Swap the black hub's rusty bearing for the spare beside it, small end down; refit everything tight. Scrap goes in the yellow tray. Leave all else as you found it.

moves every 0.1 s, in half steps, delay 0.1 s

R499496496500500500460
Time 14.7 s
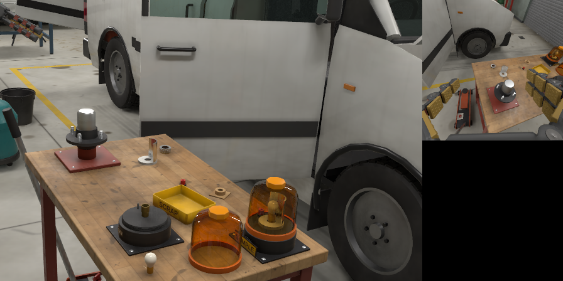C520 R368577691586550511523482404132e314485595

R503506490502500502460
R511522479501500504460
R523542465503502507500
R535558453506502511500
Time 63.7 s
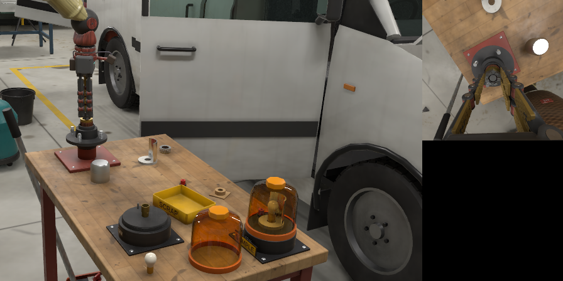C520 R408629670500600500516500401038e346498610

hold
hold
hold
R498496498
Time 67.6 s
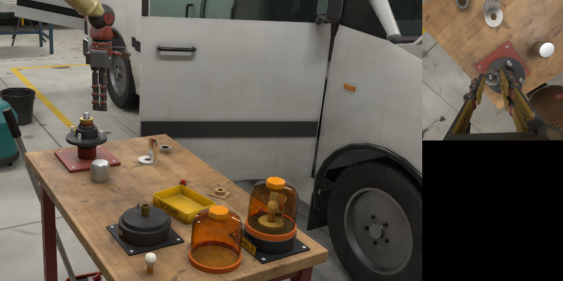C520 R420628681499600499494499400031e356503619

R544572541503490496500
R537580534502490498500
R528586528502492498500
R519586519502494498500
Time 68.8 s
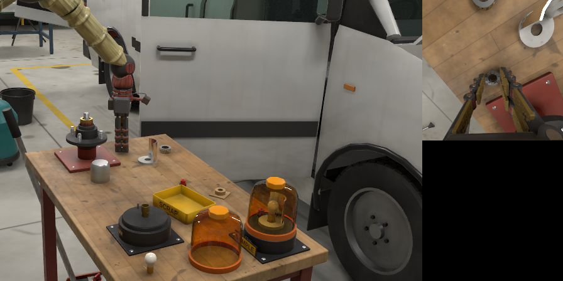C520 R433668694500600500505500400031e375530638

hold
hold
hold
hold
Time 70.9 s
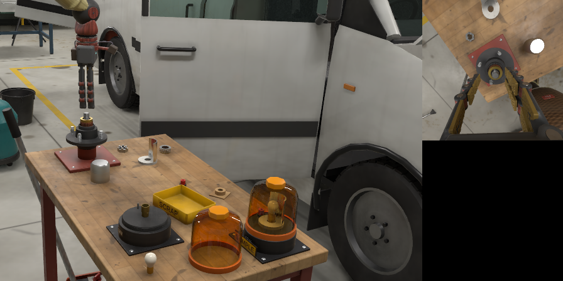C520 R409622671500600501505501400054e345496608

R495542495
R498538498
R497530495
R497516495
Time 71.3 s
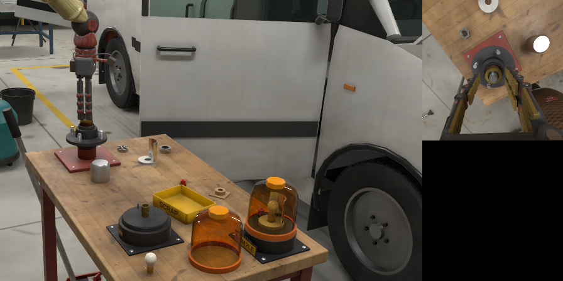C520 R408631670500600500505500400054e347498610

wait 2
R498496498500500500474
hold
R498498498
hold
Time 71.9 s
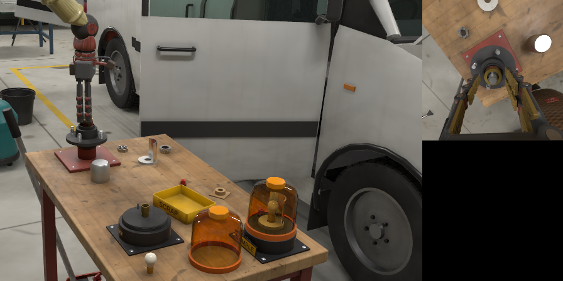C520 R408633670500600500505500400054e348499611

hold
hold
hold
hold
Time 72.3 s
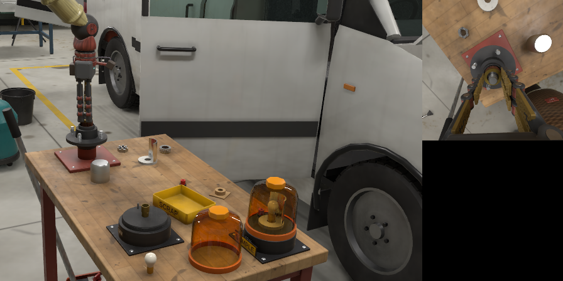C520 R408633670500600500505500400037e348499611

hold
hold
hold
hold
R499476496
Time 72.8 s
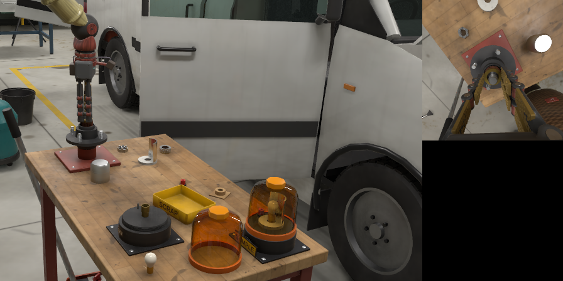C520 R408633670500600500505500400037e348499611

R501456496
R503444496
R507450491
R529472482500502500500
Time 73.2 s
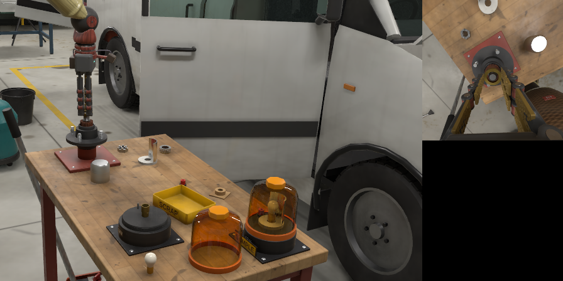C520 R408626670500600500505500400037e346497609

R549504473500506500500
R566538463500508500500
R575558459500510498500
R571570458500510498500
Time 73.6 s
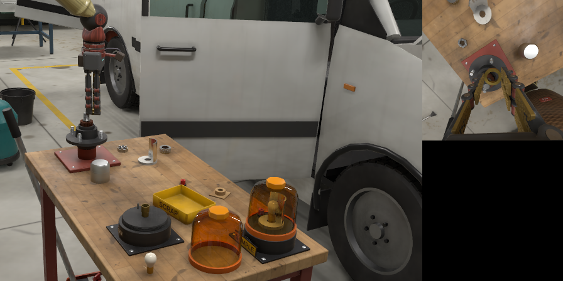C520 R418626665499600500502500400037e351498608

R567574459500512498500
R562578461498512498500
R560580464498510498500
R553582469501508496500
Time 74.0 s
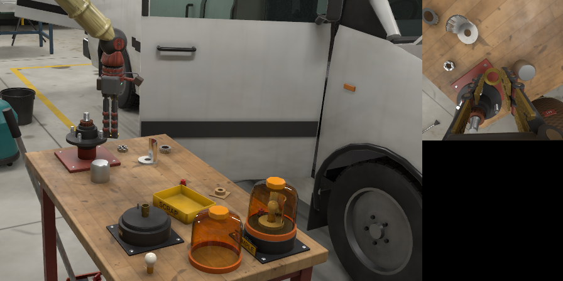C520 R433643657499600500493500400037e364507611

R544580474501508496500
R527568482500506498500
R509554491500504498500
R503540496
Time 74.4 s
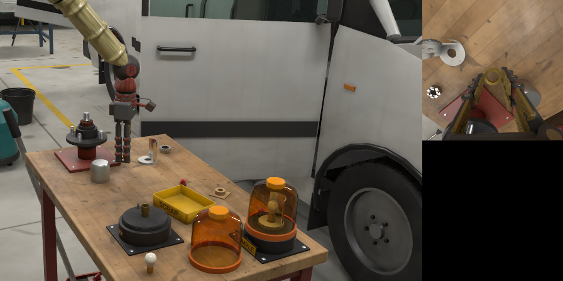C520 R442660651499600500488500401037e376517614

R498532498500500498517
R498518498
hold
R498498498
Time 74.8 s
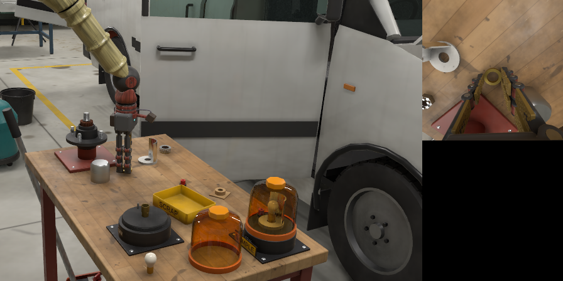C520 R443667651500600500487500401037e379521615

hold
hold
hold
hold
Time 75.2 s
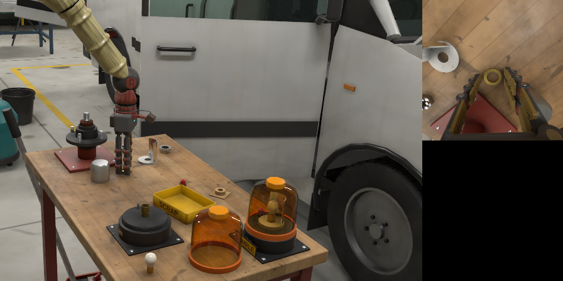C520 R443668651500600500487500401054e379521615

hold
hold
R498476498
R496454499
R485432506
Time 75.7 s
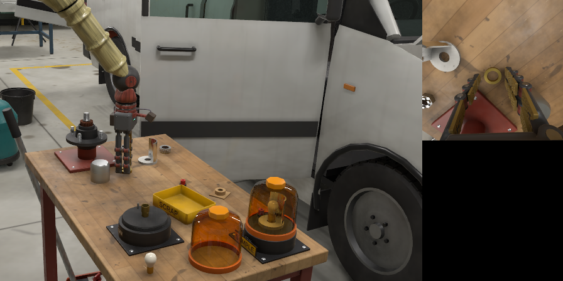C520 R443665652500600500487500401054e379520615

R468424511
R455414520
R444412526
R439412529
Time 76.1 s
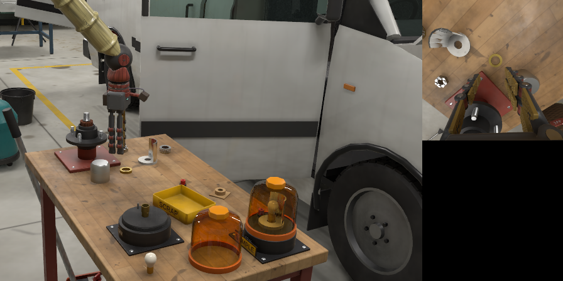C520 R436649655501600500487500401054e369511613

R437416531
R434420533
R432422534
R431430532
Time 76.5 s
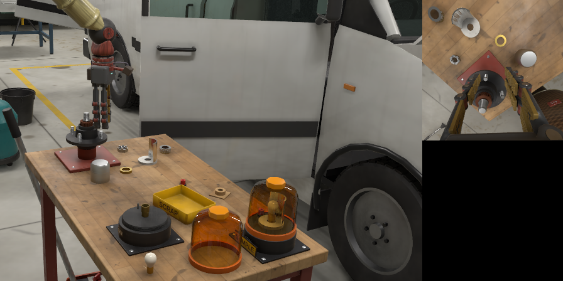C520 R422632662501600500487500401054e355501610

R435442531
R446466524
R459492518
R476520509
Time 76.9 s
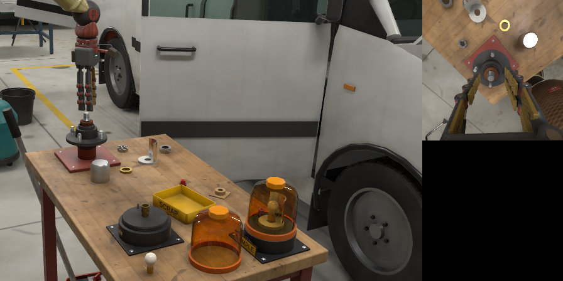C520 R410622669501600500487500401054e345496607

R492536503
R498542500
R500540498
R499534496
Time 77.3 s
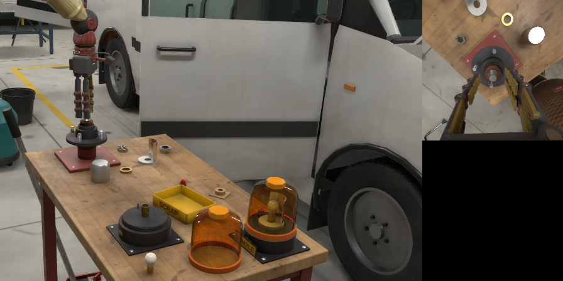C520 R408630670500600500487500401054e347498610

R496528497
R496514497
R498504498
hold
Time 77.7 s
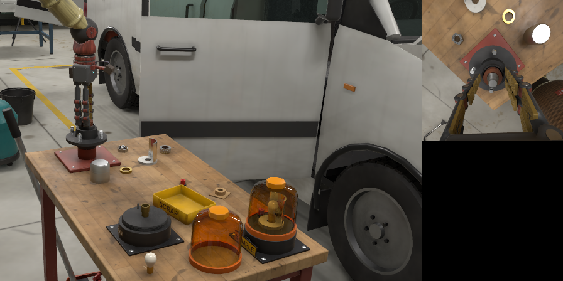C520 R408636670500600500487500401054e349500612

R498496498500500500474
R498496498
R498498498
hold
hold
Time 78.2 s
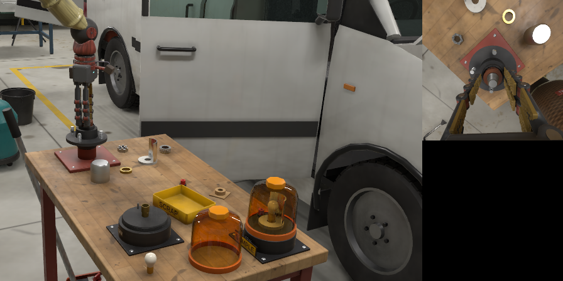C520 R408636670500600500487500401047e349500612

hold
hold
hold
hold
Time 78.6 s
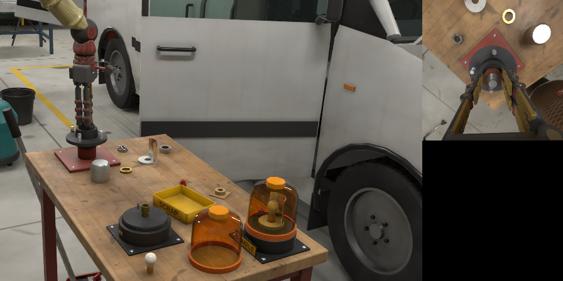C520 R408636670500600500487500401040e349500612

hold
R498476498
R498456498
R498440498
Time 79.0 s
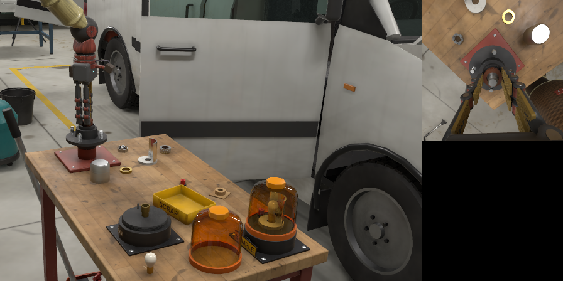C520 R408633670500600500487500401039e348500612

R501440494
R508450489500504500500
R519466481500510500500
R540484461500518500500
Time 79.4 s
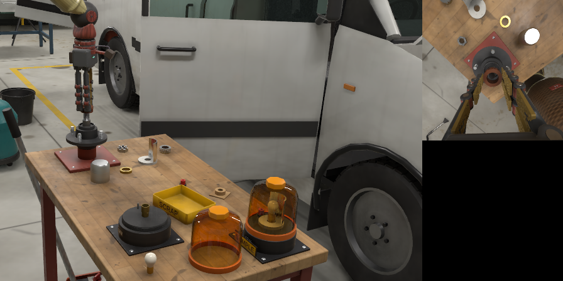C520 R409623669500600500485500401039e345496607

R561496442500526500500
R571506430500534500500
R571510430500538500500
R566510435500538498500
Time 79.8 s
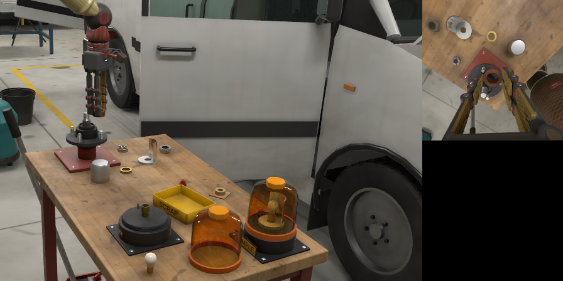C520 R422623657499600500465500406039e349497605

R564512439500538498500
R559512442498538498500
R559512444498538498500
R557514446498538498500
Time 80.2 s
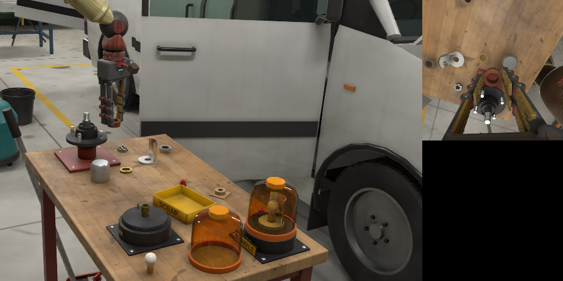C520 R436626644500600500441500420039e357499602

R555514445500538500500
R554514447500540500500
R554512447500540498500
R552514447500538498500
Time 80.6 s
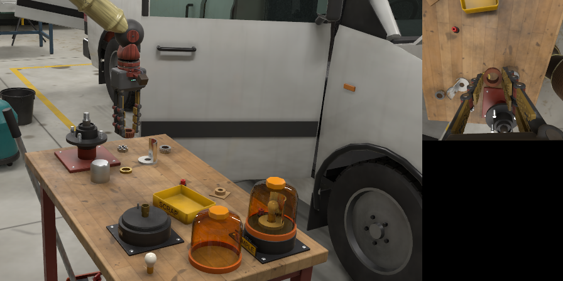C520 R448630633499600500420500440039e365502600

R552514447500538498500
R554514447498538498500
R554516447498538500500
R554516447500538500500
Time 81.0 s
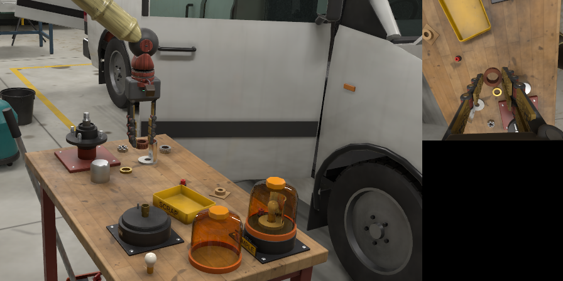C520 R460634623500600500406500465039e373507597

R557516446500538498500
R557518444500538498500
R557520444500538498500
R561524440500538498500
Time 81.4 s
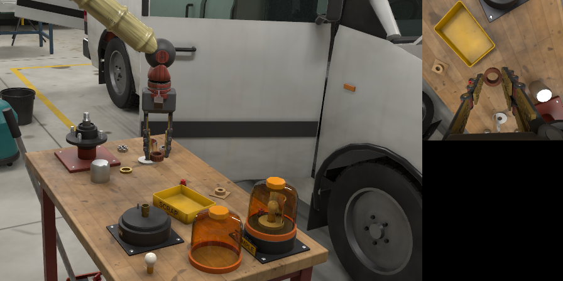C520 R472639611499600500400499492039e383512593

R566524437498538498500
R566528437498536500500
R563528441500532498500
R549528453500524498500
